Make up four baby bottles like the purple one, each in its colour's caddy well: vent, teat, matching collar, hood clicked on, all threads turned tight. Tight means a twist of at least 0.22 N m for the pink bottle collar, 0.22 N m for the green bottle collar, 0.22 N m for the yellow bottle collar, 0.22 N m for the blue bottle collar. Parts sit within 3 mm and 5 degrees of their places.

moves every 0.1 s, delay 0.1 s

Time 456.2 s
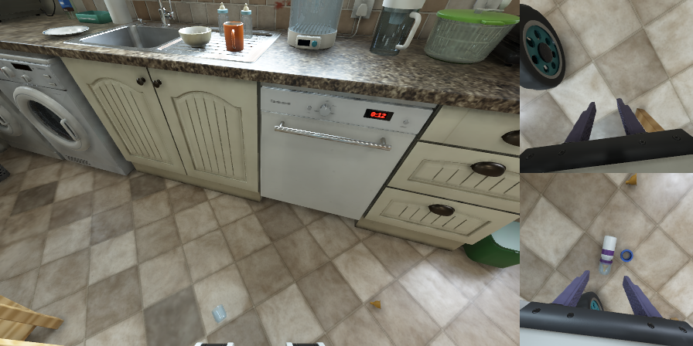C547 R582729235500600500586500449079e611595214 L406740227500600500400500494050e395600210 E500546

B478500523
hold
L500500501
hold
hold
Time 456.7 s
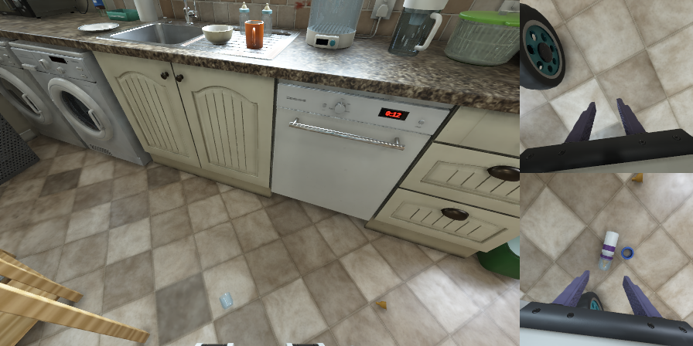C547 R582729234500600500586500449079e611595213 L406740226500600501400500494050e396600209 E500546

hold
hold
R502501503500502500500
R503502507500503500497
R505503512500505500500
R507504514500507500500
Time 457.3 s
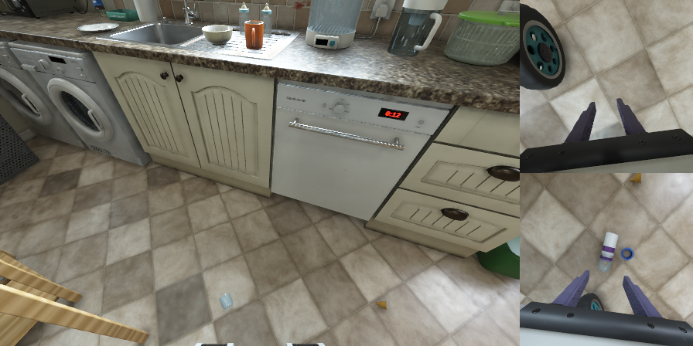C547 R583729236500600500584500446079e610596215 L406740226500600501400500494050e395600209 E500546

R506503512500506500500
R504502507500504500500
R501501504
hold
hold
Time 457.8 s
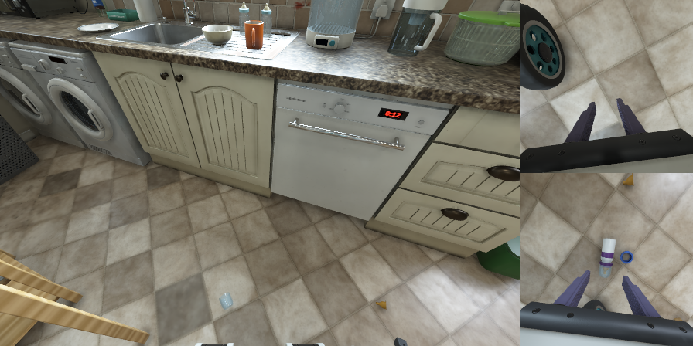C547 R585730241500600500580500440076e610596217 L406740227500600501400500494050e395600209 E500546

hold
R500502500 L500502500
R500507500e500506500 L500506500e500506500
R500513500e501513500 L500513500e499513499
R500519500e501519500 L500519500e500519500
R501524500e498522501 L500524500e503523503
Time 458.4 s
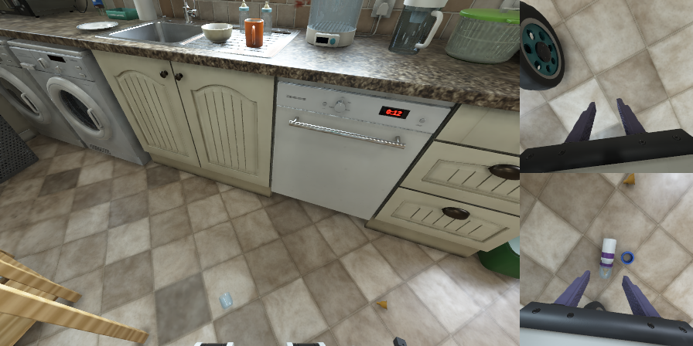C547 R585731241500600500580500440076e610598217 L406740226500600501400500494050e396601210 E500546

R500526500e496524501 L500526500e505525504
R500523499e498522500 L500523500e502522502
R500520500e501520500 L500520500e500520500
R500519500e501519500 L500520500e500520499
R500519500e501520500 L500520500e500520499
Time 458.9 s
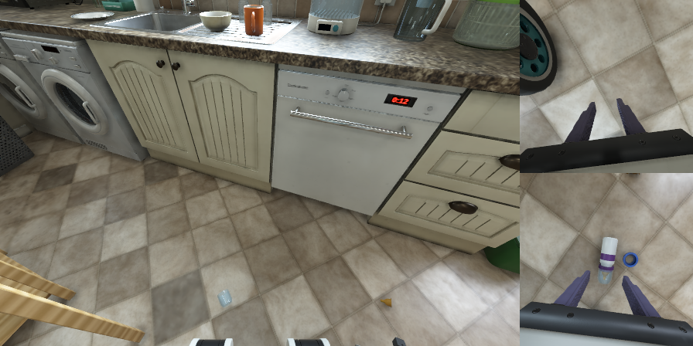C547 R585732241500600500580500440076e609599217 L406742227500600501400500494050e397602211 E500546

R500520500e501520499 L501519500e499520499
R500521500e500520500 L500520500e499520499
R500521500e500521500 L500522500e501521501
R500520500e500520500 L500521500e500521500
R500520499e501520500 L500519500e499520499
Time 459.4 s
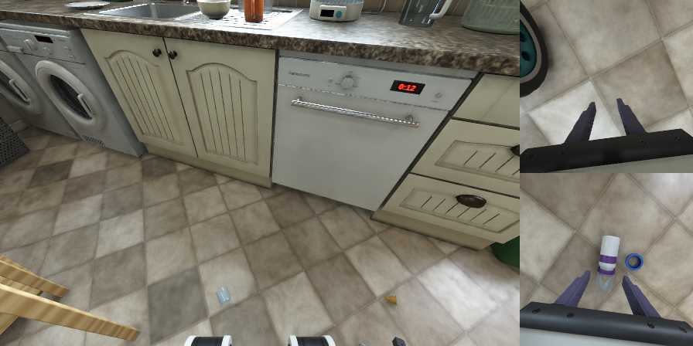C547 R585732241500600500580500440076e609599217 L406742227500600501400500494050e397602211 E500546

R501517500e503518499 L500516500e496517497
R501510501e505513498 L500511500e495512496
hold
R499501500
hold
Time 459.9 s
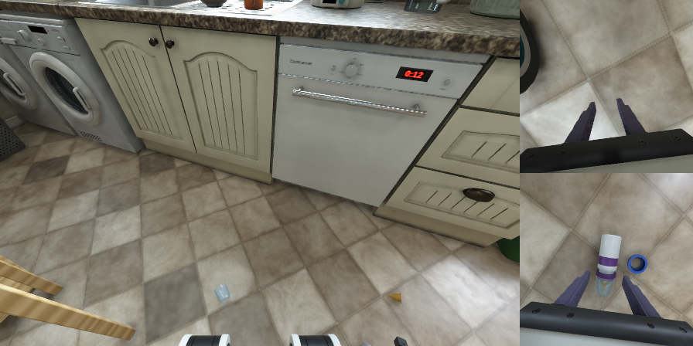C547 R585730241500600500580500440076e610596217 L406740226500600500400500494050e395599209 E500546

hold
hold
R500511500500500501500
R499523499
R499528499
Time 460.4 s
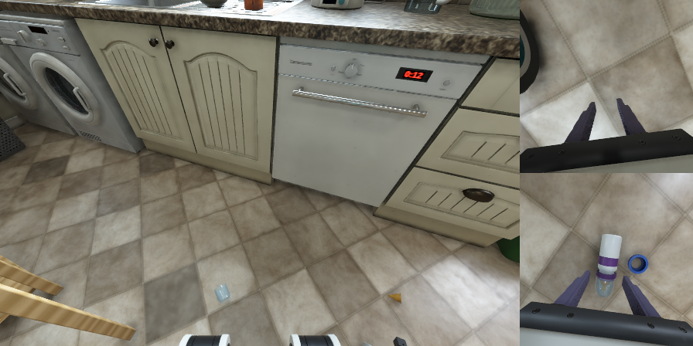C547 R585734241500600500580500440076e606599218 L406740226500600501400500494050e396600209 E500546

R499528500
R500522500
R500514500500500500464
R501508500
hold
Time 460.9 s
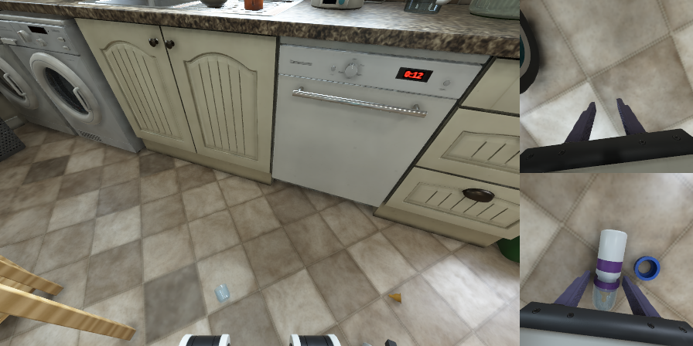C547 R585745241499600500580501440076e596606224 L406740226500600501400500494050e396600209 E500546

hold
hold
hold
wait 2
R500497500 L501498502500501500503
R500493500 L501496506500502500508
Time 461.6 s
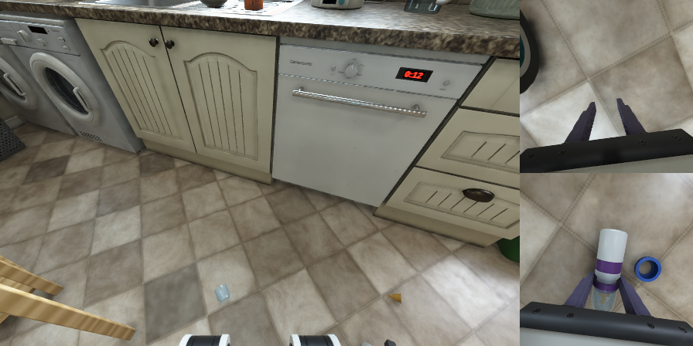C547 R585746241499600500580501440056e596606224 L406740226500600501400500494050e396600209 E500546

R500486500 L502492511500504500500
R500479500 L504489514500505500514
R501476500 L504488516500506500500
R502476500 L504488517500506500506
R506478500500500500500 L504487517500506500500
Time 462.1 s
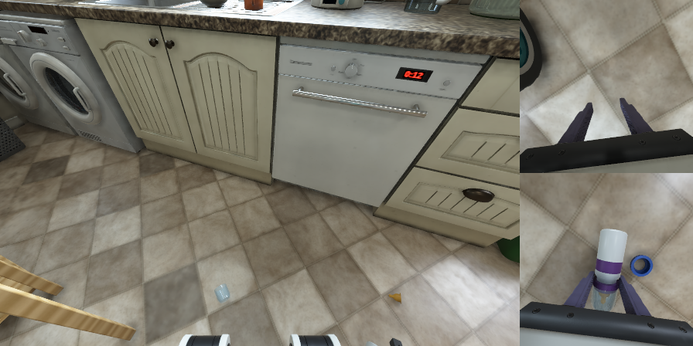C547 R585736241500600500580500440056e605600219 L408735233500600501400500503070e392597211 E500546

R510480500 L505487516499506500505
R510482500 L504489515499505500500
R508484500 L504491513500504500500
R506489500 L502494509500503500500
R504493500 L501496506500502500500
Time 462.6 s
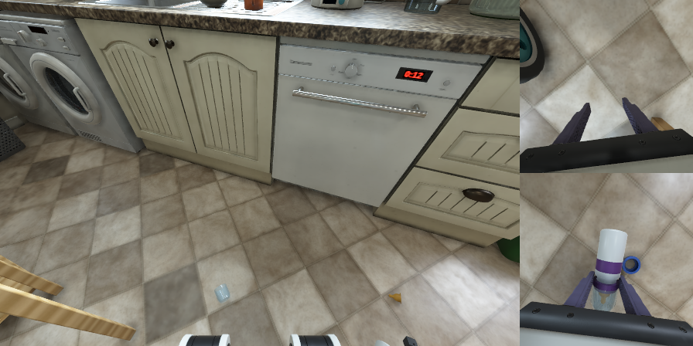C547 R590726241500600500580500440056e614592217 L410728241500600500401500512075e387594215 E500546

R502497500
hold
hold
hold
B500500497
B500500487
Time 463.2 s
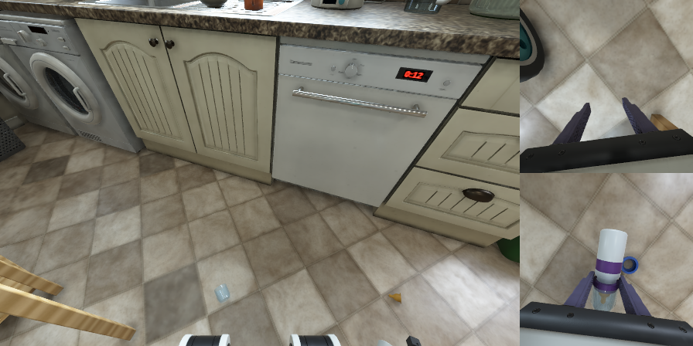C547 R590725241500600500580500440056e616591217 L410728242500600500401500513075e387594216 E500546

B500500472
R500500499 L501500501 B500500458
B500500447
L500500501500501500500 B500500438
B500500431
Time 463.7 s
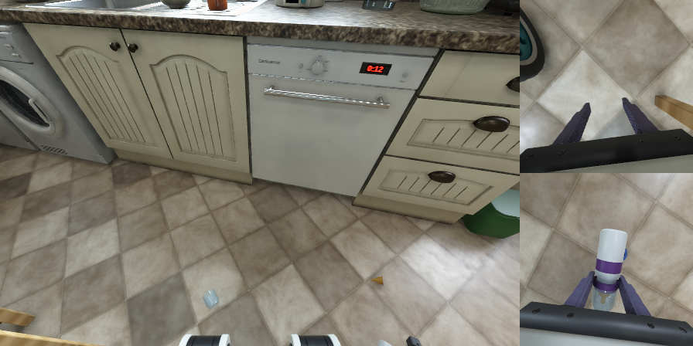C547 R590725241500600500580500440056e616591217 L410728242500600500401500514075e387594216 E500546

B500500427
R500500499 B500500427
B500500430
B500500436
B500500444
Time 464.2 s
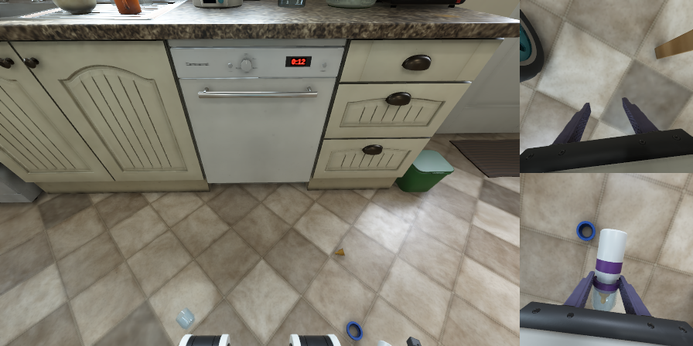C547 R590725240499600500580500440056e616591219 L410728242500600500401500514075e387594213 E500546

B500500455
R500500501 B500500468
B500500482
L500500499 B502500495
R500499501 B508500501
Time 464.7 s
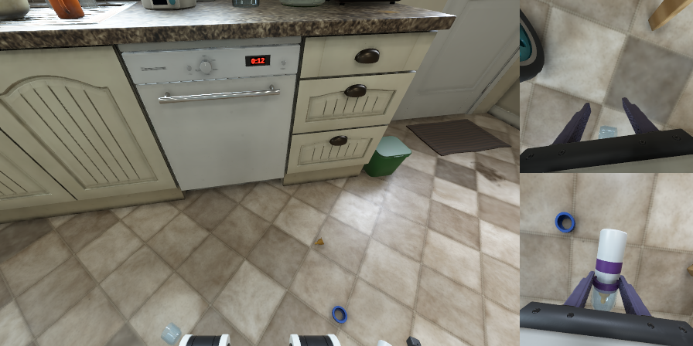C547 R590725241500600500580500440056e616591217 L410728242500600500401500514075e387594216 E500546

B517500501
B527500500
R500500500 B536500500
B544500500
B551500499
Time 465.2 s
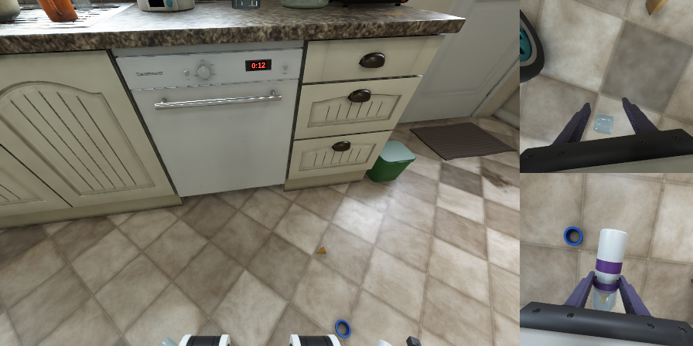C546 R590725241500600500580500440056e616591217 L410728242500600500401500514075e387594216 E500546

B558500500
B562500500
B565500500
B568500500
B569500500
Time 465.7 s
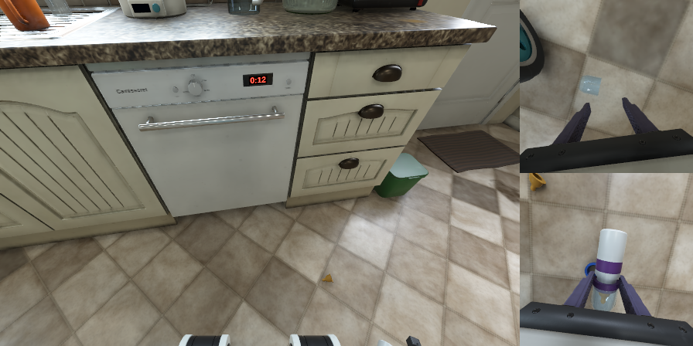C546 R590725241500600500580500440056e616591217 L410728242500600500401500514075e387594216 E500546

B568500500
B566500500
B563500500
B558500500
B552500500
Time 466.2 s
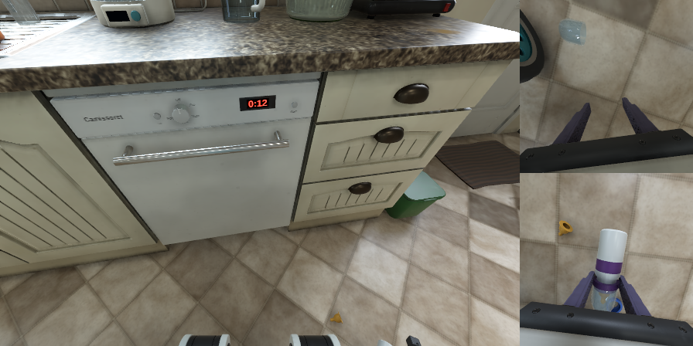C547 R590725241500600500580500440056e616591217 L410728242500600500401500514075e387594216 E500546

B545500501
B538500501
B529500500
B520500499
B511500500
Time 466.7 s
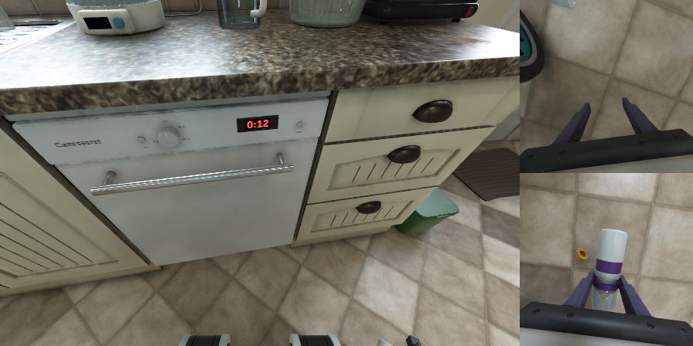C547 R590725241500600500580500440056e616591216 L410728242500600500401500514075e387594215 E500546

B503500503
B499500510
B499500519
B501500530
L500500499500499500500 B501500540
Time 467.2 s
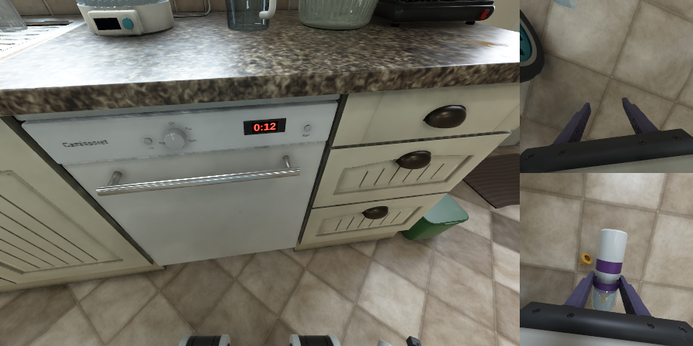C547 R590725241500600500580500440056e616591215 L410728242500600500401500514075e387594217 E500546

R500500501 B500500550
B500500557
B500500564
B501500570
B500500574
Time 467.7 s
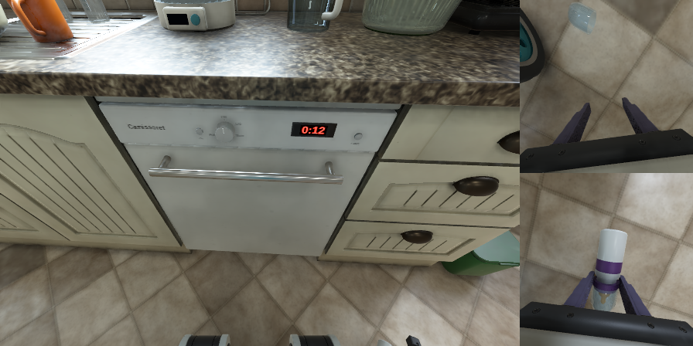C547 R590725241500600500580500440056e616591214 L410728242500600500401500513075e387594219 E500546

B500500577
B500500579
B500500579
B500500578
B500500575
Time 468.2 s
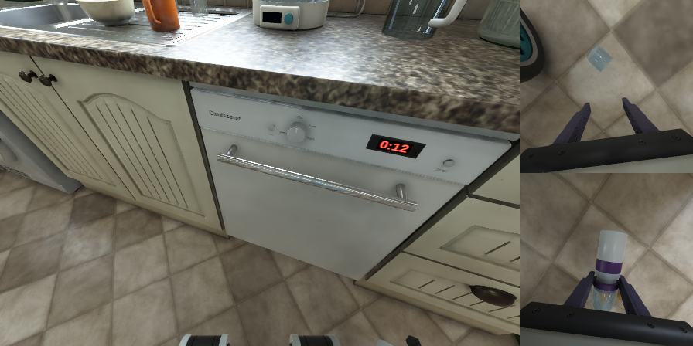C547 R590725241500600500580500440056e616591214 L410728242500600500401500513075e387594219 E500546

B500500571
B500500566
B500500560
B500500552
B500500542
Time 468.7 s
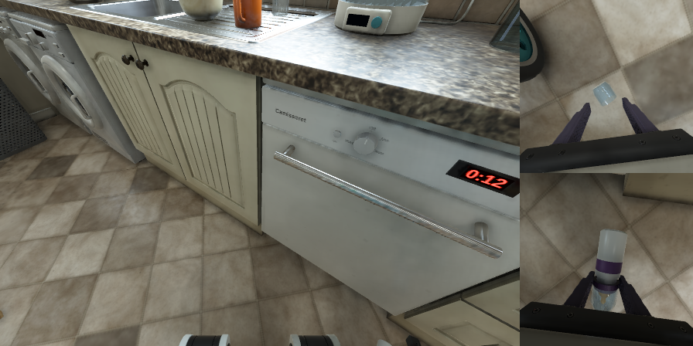C547 R590725241500600500580500440056e616591215 L410728242500600500401500513075e387594218 E500546

B500500533
B500500523
B500500513
R500500499 L500500501
hold
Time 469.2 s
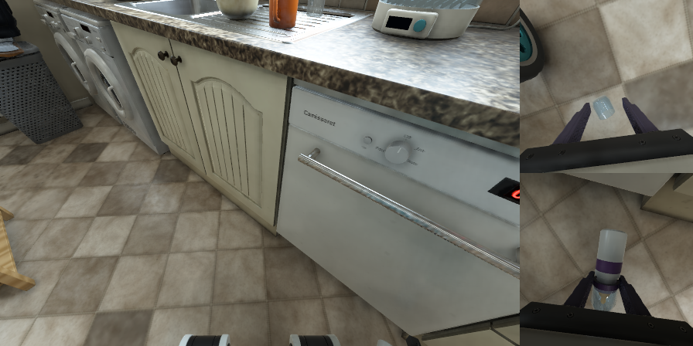C547 R590725241500600500580500440056e616591217 L410728242500600500401500513075e387594216 E500546

hold
hold
L501501501500498500500
L502502502501496500500
L504503503502494500500
L506504504503491500500
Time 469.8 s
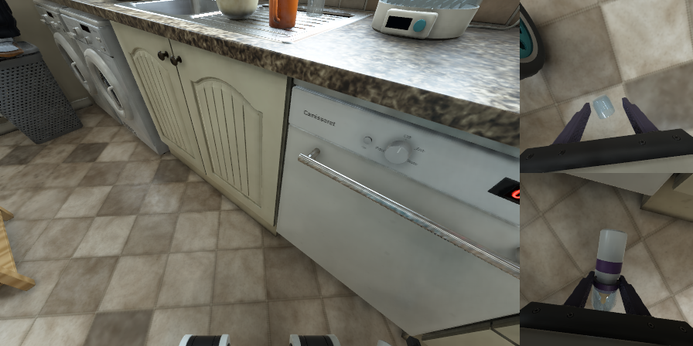C547 R590725241500600500580500440056e616591217 L411728243500600501400500509075e388595215 E500546

L507505505504489500500
L506505505504489500500
L507505505503490500500
L507506505503490500500e519510483
L504510503503493500500e522512484
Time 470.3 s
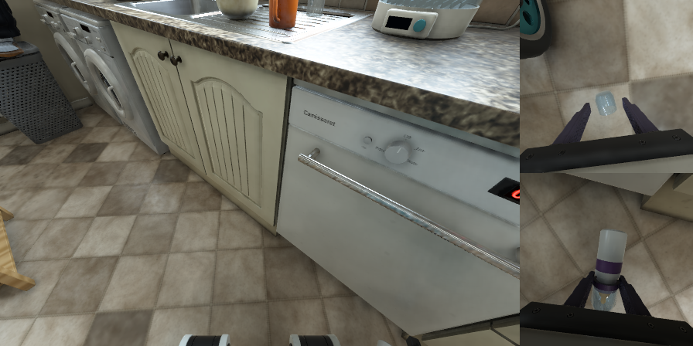C547 R590725241500600500580500440056e616591217 L414731245499600506400500492075e392598212 E500546

L501514501501496500500e518511496
L500517503e515511506
L500518503e514511510
L500518502501500501500e514510512
L500516502e513509513
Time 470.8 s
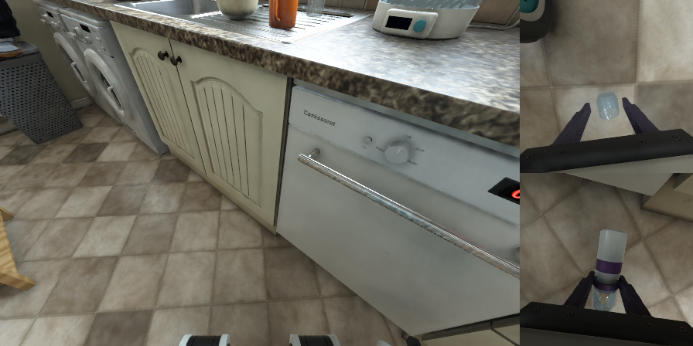C547 R590725241500600500580500440056e616591217 L415738247499600508401501484075e402604210 E500546

L500513501500500500500e512507511
L499510501
L500507500
L500504500
hold
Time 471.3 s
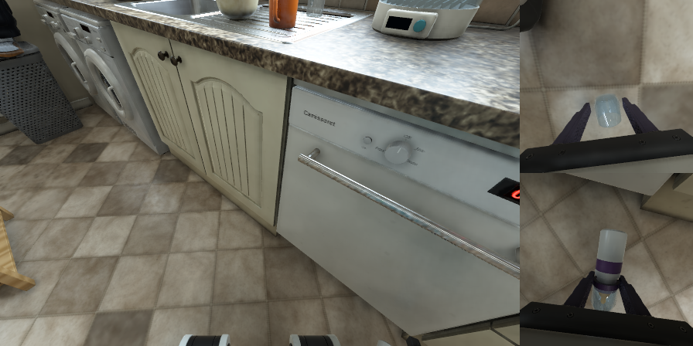C547 R590725241500600500580500440056e616591217 L415745247499600509401500484075e408608216 E500546

hold
L500500500500500500465
hold
hold
hold
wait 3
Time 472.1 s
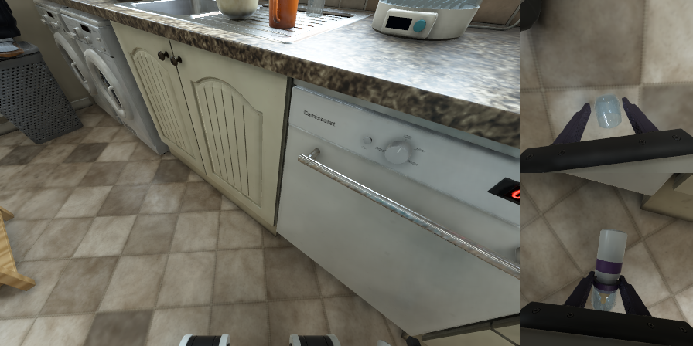C547 R590725241500600500580500440056e616591217 L415746247499600509401500484058e408608216 E500546

hold
hold
hold
L499497500
L498493500
L496486500
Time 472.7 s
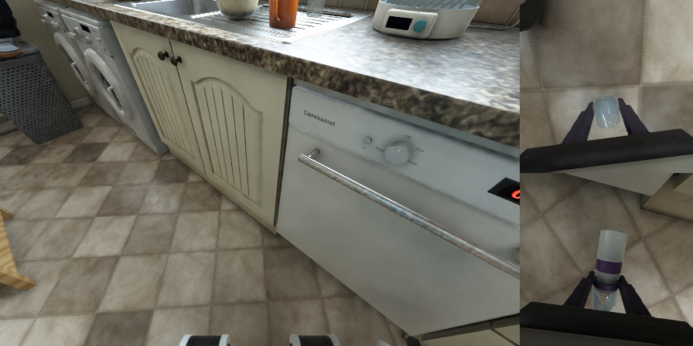C547 R590725241500600500580500440056e616591217 L415744247499600509401500484055e407607215 E500546

L495480501
L493478499499500500500
L492479499497500499500
L491482499495500499500
L490486498494500499500
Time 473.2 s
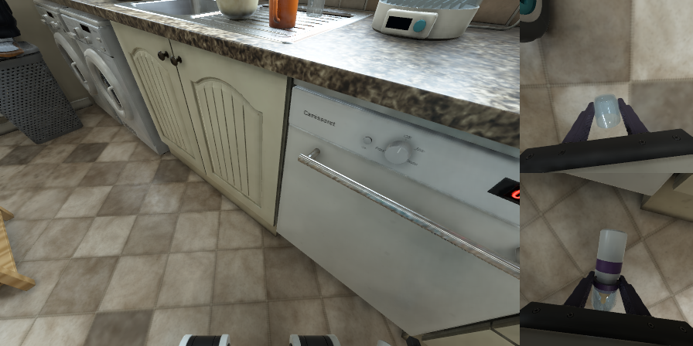C547 R590725241500600500580500440056e616591217 L411734247499600506401500484055e397601211 E500546

L492490499496500499500
L496494499497500499500
hold
L499499501
hold
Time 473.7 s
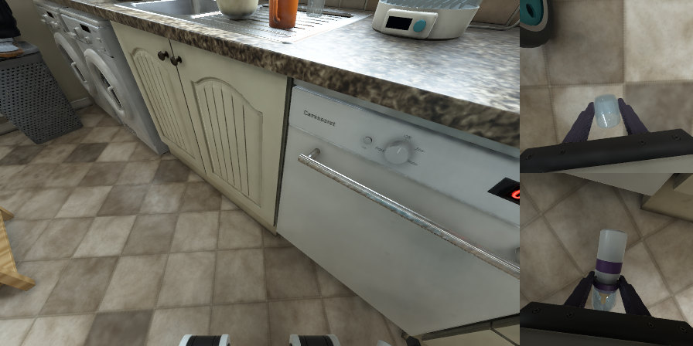C547 R590725241500600500580500440056e616591217 L409730246500600500401500484055e392597213 E500546

L500500500
hold
R500498500 L500498500
R500495500e500495500 L500495500e500495499
R500491500e500491500 L500491500e501491500
R500488500e499487500 L500488500e502488500
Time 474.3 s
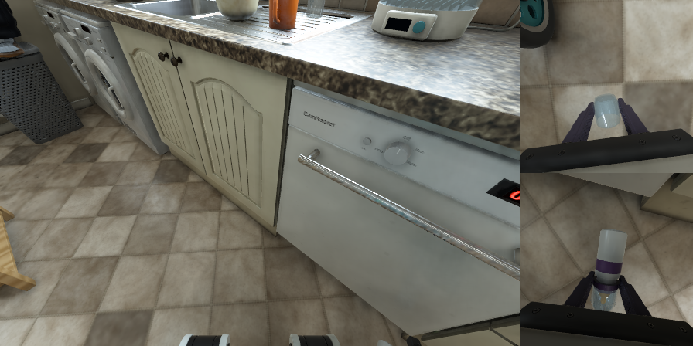C547 R590725241500600500580500440056e616591217 L408730247500600500401500484055e391597213 E500546

R500484500e500484500 L500485500e501485500
R500481500e500481500 L500482500e500481500
R500478500e501479500 L500478500e499479500
R500475500e502476499 L500475500e497477499
R500474500e503475499 L500474500e496476498
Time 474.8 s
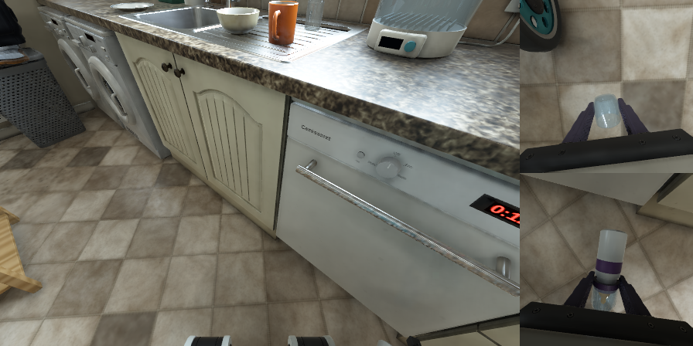C547 R590724241500600500580500440056e617590217 L408729247500600500401500484055e391597213 E500546

R500477500e502478500 L500478500e498478499
R500480500e500480500 L500481499e500480500
R500481500e499480500 L500481499e501480500
R500480500e499480500 L500480500e501479500
R500479500e500479500 L500479500e500479500
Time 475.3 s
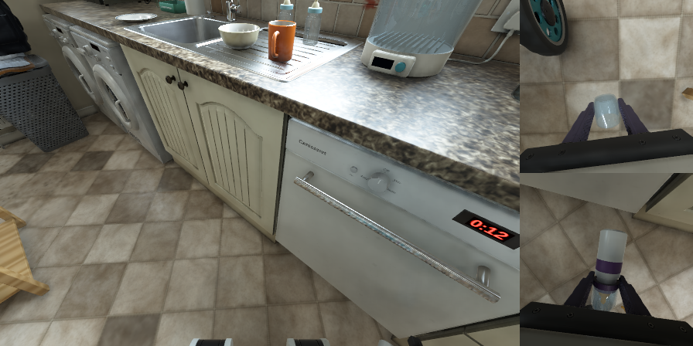C547 R590723241500600500580500440056e617591217 L408729247500600500401500484055e390597212 E500546

R500478500e501479500 L500478500e499479500
R500480500e500480500 L500480500e500480500
R500481500e499481500 L500481500e501481500
R500480500e500480500 L500480500e500480500
R500479500e500479500 L500480500e500479500
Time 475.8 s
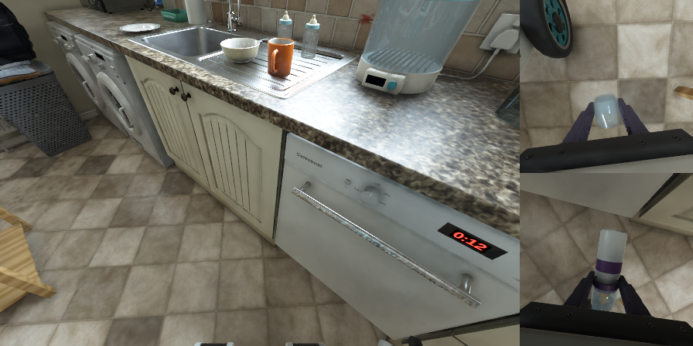C547 R590723241500600500580500440056e617591216 L408728247500600500401500484055e390597212 E500546

R500480500e500480500 L500480500e501480501
R500479500e500479500 L500479500e500479500
R500479500e500479500 L500479500e500479500
R500480500e500479500 L500480500e501480500
R500479500e500479500 L500479500e500479500
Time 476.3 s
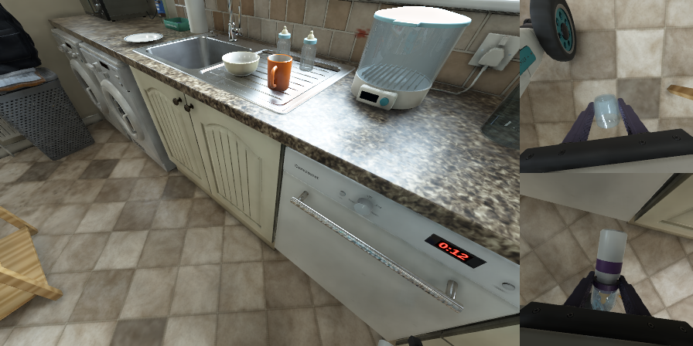C547 R590723241500600500580500440056e617590217 L408729247500600500401500484055e390596212 E500546

R500479500e500479500 L500479500e500479500
R500478500e501479500 L500479499e499479500
R499479500e500480500 L501480500e500480500
R500480500e499480500 L500481500e501480500
R500480500e499480500 L500480500e501480500
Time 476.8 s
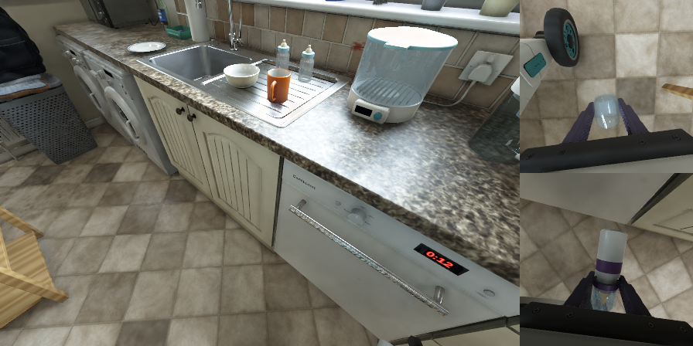C547 R590723241500600500580500440056e617590217 L409728247500600500401500484055e390597212 E500546

R500479500e500479500 L500479500e499479500
R500479500e501479500 L500479500e499479500
R500479500e500479500 L500479500e499479500
R500480500e500480500 L500480500e500480500
R500481500e499481500 L500481500e501481500
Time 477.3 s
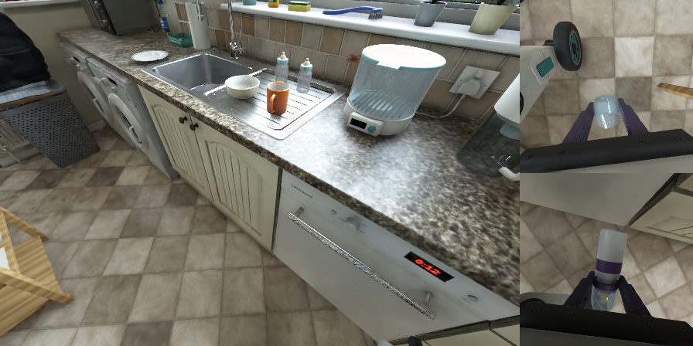C547 R590723241500600500580500440056e617589217 L408728247500600500401500484055e390596212 E500546

R500481500e500480500 L500481500e501480500
R500479500e500479500 L500479500e500479500
R500478500e500479500 L500479500e500479500
R500479500e500479500 L500479500e500479500
R500480500e500480500 L500480500e500480500
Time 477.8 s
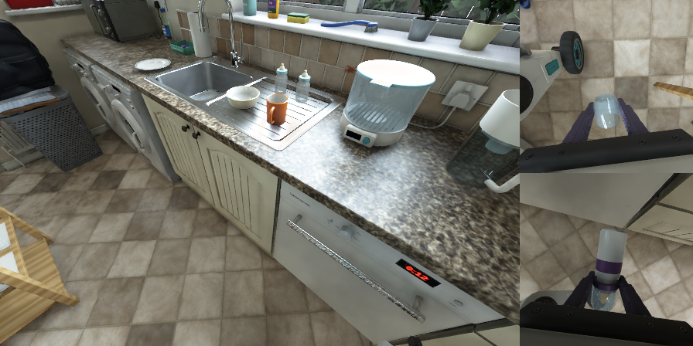C547 R590723241500600500580500440056e617589217 L408729247500600500401500484055e390596212 E500546

R500481500e499481500 L500481500e501481501
R500484500e497483500 L500484500e503482502
R500488500e496486501 L500488500e504486502
R500492500e498491501 L500492500e502491501
R500495500 L500495501e500496500
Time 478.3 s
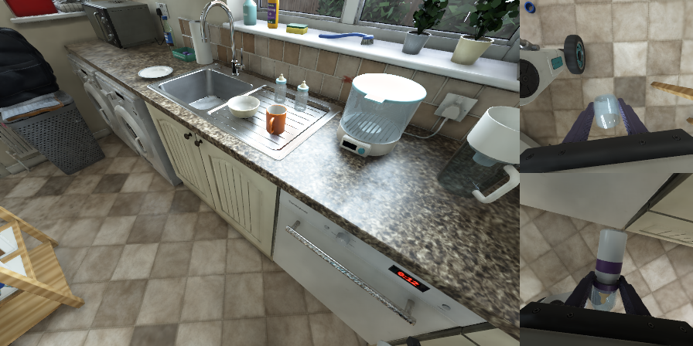C547 R590725241499600500580500440056e616591217 L408730246500600500401500484055e392598213 E500546

hold
hold
hold
B500500498
B500500490
L500500500 B500500479
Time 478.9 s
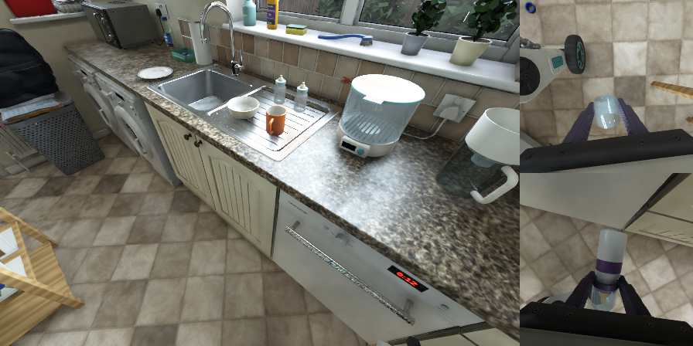C547 R590725241500600500580500440056e616591217 L408730247500600500401500484055e392597213 E500546

B500500467
B500500457
L501500501 B500500447
B500500439
R501500499 B500500432
